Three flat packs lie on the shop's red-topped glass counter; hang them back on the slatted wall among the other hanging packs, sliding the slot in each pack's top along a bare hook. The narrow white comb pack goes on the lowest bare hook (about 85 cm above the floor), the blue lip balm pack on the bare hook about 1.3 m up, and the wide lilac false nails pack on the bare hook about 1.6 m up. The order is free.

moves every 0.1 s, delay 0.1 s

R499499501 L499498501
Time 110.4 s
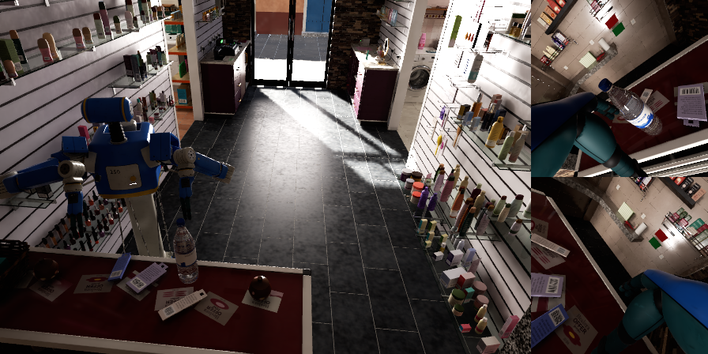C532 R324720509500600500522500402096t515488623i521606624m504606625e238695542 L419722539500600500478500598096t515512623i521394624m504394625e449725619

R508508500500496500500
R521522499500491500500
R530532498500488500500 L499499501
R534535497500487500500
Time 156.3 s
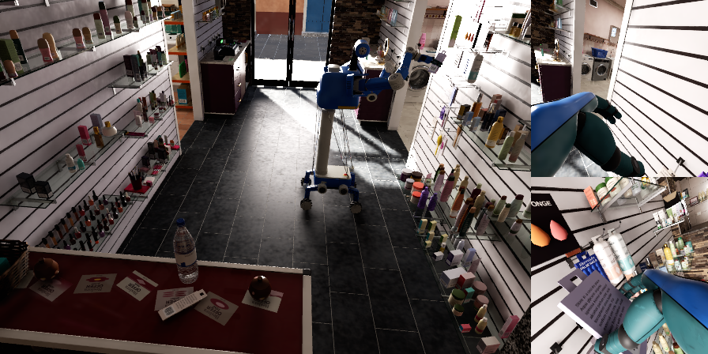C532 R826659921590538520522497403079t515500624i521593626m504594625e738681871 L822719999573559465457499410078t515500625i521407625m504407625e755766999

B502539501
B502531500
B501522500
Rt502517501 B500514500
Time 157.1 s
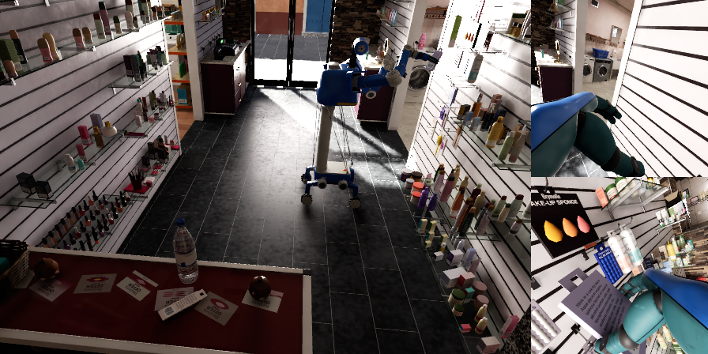C532 R828659938590538520523498403079t515500624i521593626m504594625e741681891 L824719999573559465457500410078t515500625i521407625m504407625e758766999

hold
hold
hold
hold
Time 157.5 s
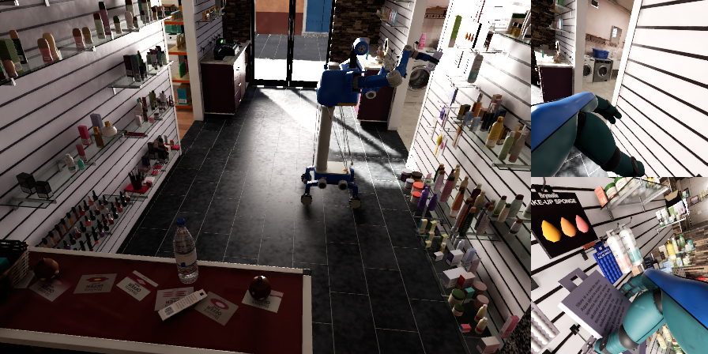C532 R829659938590538520523498403079t515500624i521593626m504594625e741681892 L824719999573559465457500410078t515500625i521407625m504407625e757766999

hold
hold
R512489509
R526479519501499501500
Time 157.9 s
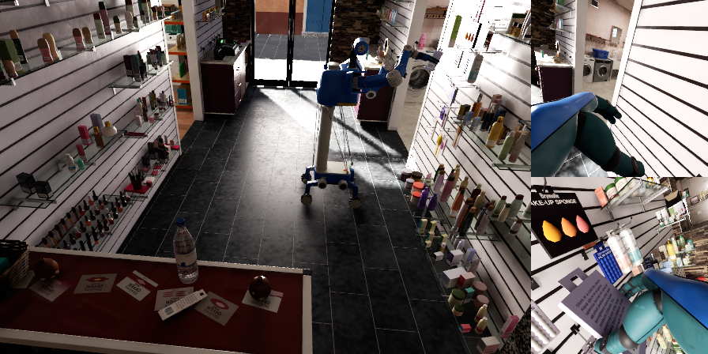C532 R829658938590538520523498403079t515500624i521593626m504594625e741681892 L824719999573559465457500410078t515500625i521407625m504407625e757766999

R532475524501499502500
R531477523501499501500
R528482517501500500500
R525487509501500500500
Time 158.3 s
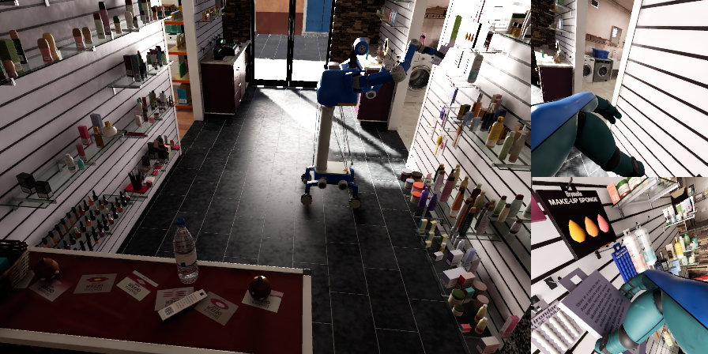C532 R843649947589540522524500403079t515500624i521593626m504594625e751676904 L824719999573559465457500410078t515500625i521407625m504407625e757766999

R522492502
R519496498
R511498497
R503499499
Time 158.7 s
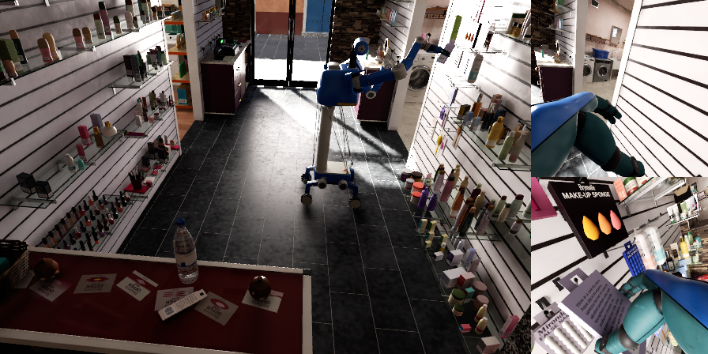C532 R853647949589541522524501403079t515500624i521593626m504594625e756674913 L824719999573559465457500410078t515500625i521407625m504407625e757766999

Rt502517501i499488501
hold
hold
hold
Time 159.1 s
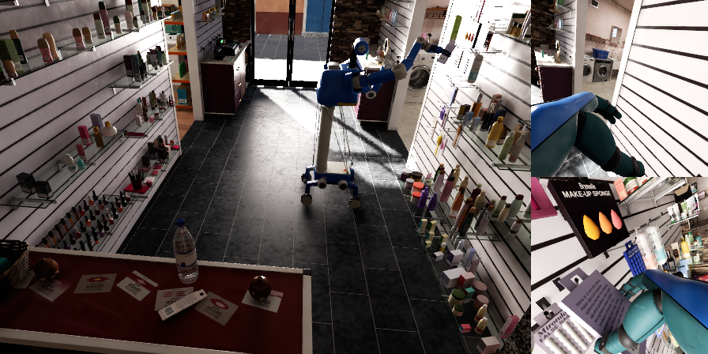C532 R853647949589540522524501403079t516500625i521593626m504594625e756674913 L824719999573559465457500410078t515500625i521407625m504407625e757766999

R498498500
R498498501
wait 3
R502499499499500499500
R506500497
R507500496499499499500
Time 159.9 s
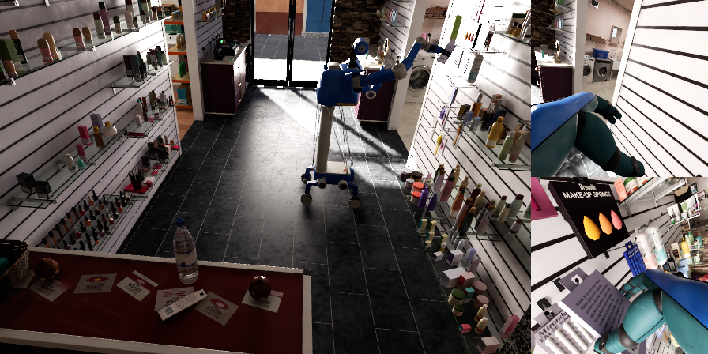C532 R854647949589540522524500403079t516500625i521593626m504594625e756674913 L824719999573559465457500410078t515500625i521407625m504407625e757766999

R506500497
R506500497
R505501498t500517500
R504502499
